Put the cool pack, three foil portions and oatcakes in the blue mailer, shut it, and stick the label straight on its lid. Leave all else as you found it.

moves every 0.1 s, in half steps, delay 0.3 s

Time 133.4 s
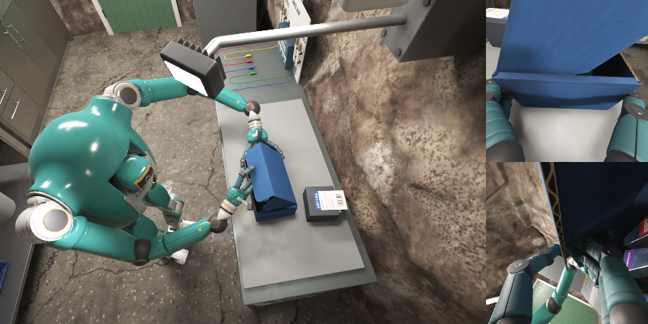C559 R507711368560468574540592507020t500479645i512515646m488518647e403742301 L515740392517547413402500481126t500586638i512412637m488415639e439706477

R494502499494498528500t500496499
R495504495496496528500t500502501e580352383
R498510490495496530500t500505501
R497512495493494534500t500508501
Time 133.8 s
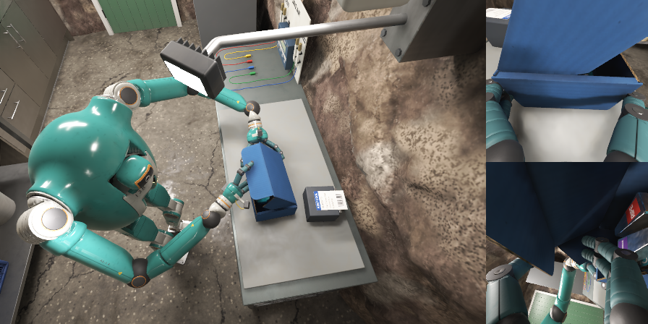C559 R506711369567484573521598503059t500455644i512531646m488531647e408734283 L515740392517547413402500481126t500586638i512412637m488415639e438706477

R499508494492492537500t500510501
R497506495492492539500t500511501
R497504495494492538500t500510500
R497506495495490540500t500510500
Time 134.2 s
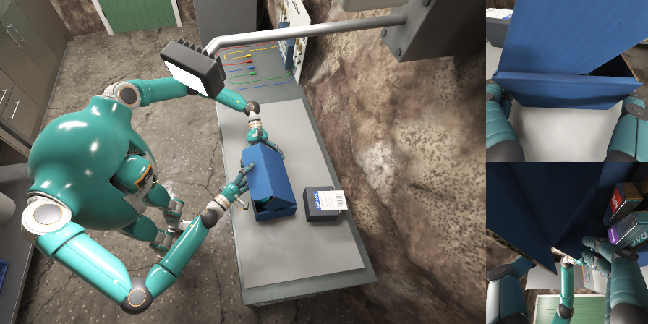C559 R505713368566501575499600500057t500457645i512531646m488531647e422704264 L515740392517547413402500481126t500586638i512412637m488415639e438706477

R495506495495490540500
R497502497495490540500t500507500
R498504498497492540500 Li500515508m500518508
R500506498498494537500t500505499
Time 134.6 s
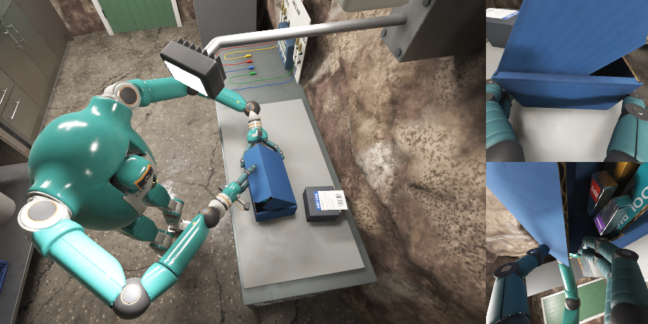C559 R504713367559519579475597495050t500464646i512531646m488531647e428683262 L515740392517547413402500481126t500585638i512412637m488415639e439706476

R502508498498494535500
R502510500497494533500t500502499
R502514502496494530500
R500518502498496525500t500498501
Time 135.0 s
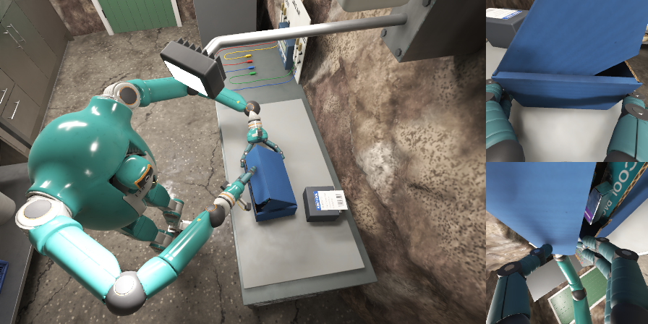C559 R502713367547535581451587491045t500469646i512531646m488531647e431669263 L515740392517547413402500481126t500585638i512412637m488415639e439706476

R500520502498498519500t500497501
R498522502497500513500t500495502
R500518502498500509500t500494501
R501512504t500493501
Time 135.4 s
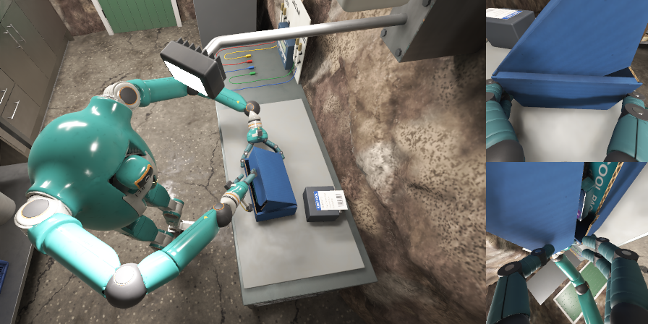C559 R501716366535545582434574488042t500472644i512531646m488531647e433663267 L515740392517547413402500481126t500585638i512411637m488414639e439706477

Rt500493501
Lt500483508i500517508m500520508
Rt500494501
Rt500494501
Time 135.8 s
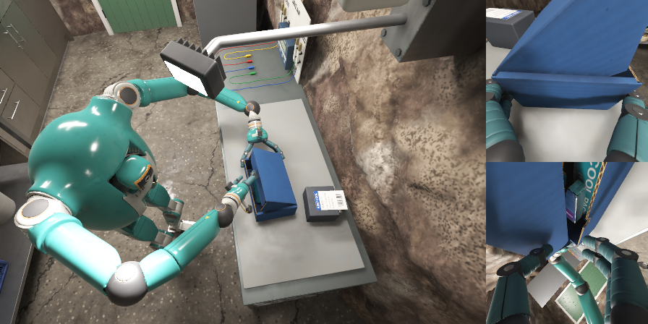C559 R501718366533548581430571487044t500470645i512531646m488531647e433662268 L515740392517547413402500481126t500585638i512411637m488414639e439706477

Rt500493501
R501504506
R499508506
R497512505t500494501
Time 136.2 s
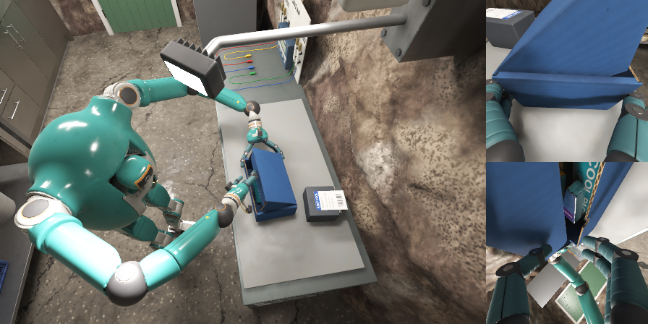C559 R501718366533548581430571487046t500468645i512531646m488531647e433662268 L515740392517547413402500481126t500586638i512412637m488415639e439706477

R495516503500498502500
R495520503t500496501
R493522504t500497501
R491522504t500498501
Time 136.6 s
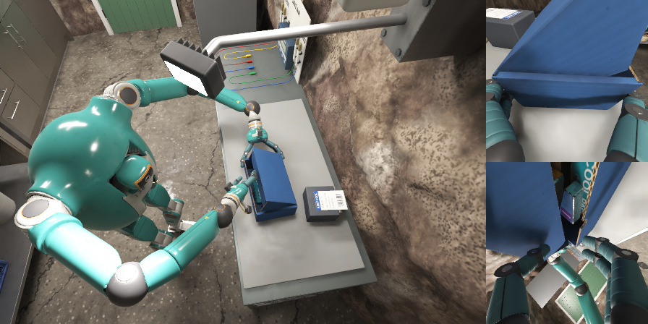C559 R500719366533548581430571487050t500464646i512531646m488531647e433662268 L515740392517547413402500481126t500586638i512412637m488415639e439706477

R491522504t500499500
R491520506t500501500
R493518506
R495512505t500501500
